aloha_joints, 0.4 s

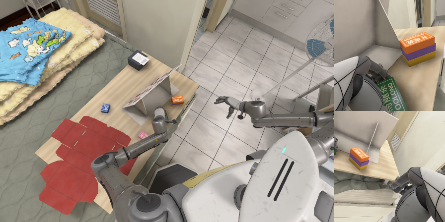R joints 6 93 -56 133 -1 -30 91, 428 -369 261, 3 13 -99, 99 15 5, 104, tips 9 -10 133, 25 111 135, 6 113 135, -11 113 131. L joints 34 29 -76 103 1 -59 93, 543 -21 134, 0 -31 -95, -99 10 -3, 86, tips 10 0 134, 25 -102 136, 6 -103 135, -11 -102 131. Torso joints 801. Base. Camera 172 216 1140, 36 -24 -90, -35 -93 11
[0.595, 0.511, -1.325, 1.790, 0.023, -1.026, 1.624, 0.83, 0.010, 0.000, 0.134, 0.025, -0.102, 0.136, 0.006, -0.103, 0.135, -0.011, -0.102, 0.131, 0.099, 1.629, -0.977, 2.318, -0.015, -0.523, 1.591, 1.00, 0.009, -0.010, 0.133, 0.025, 0.111, 0.135, 0.006, 0.113, 0.135, -0.011, 0.113, 0.131, 0.801, 0.000, 0.000, 0.000]

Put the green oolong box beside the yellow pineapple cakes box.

[0.638, 0.545, -1.316, 1.899, 0.075, -1.118, 1.629, 0.87, 0.010, 0.002, 0.133, 0.025, -0.105, 0.136, 0.006, -0.105, 0.134, -0.011, -0.105, 0.131, 0.099, 1.630, -0.977, 2.319, -0.016, -0.523, 1.592, 1.00, 0.009, -0.010, 0.133, 0.025, 0.113, 0.135, 0.006, 0.113, 0.135, -0.011, 0.113, 0.131, 0.801, 0.000, 0.000, 0.000]
